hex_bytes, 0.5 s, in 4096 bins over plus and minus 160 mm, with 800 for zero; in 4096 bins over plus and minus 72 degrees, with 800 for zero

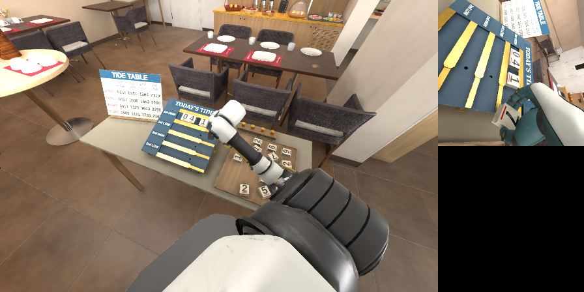R 17 515 513, 26 93 25, -71 1 70, 35, tips 15 24 124, 24 73 125, 6 73 125, -10 43 56, -22 42 51. Base. Head -40 50. Camera 674, 1 78 62, 100 -2 0

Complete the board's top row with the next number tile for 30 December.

779A117E172E77F62ACA2800800800800800800800800800800800800800800800800800800800800
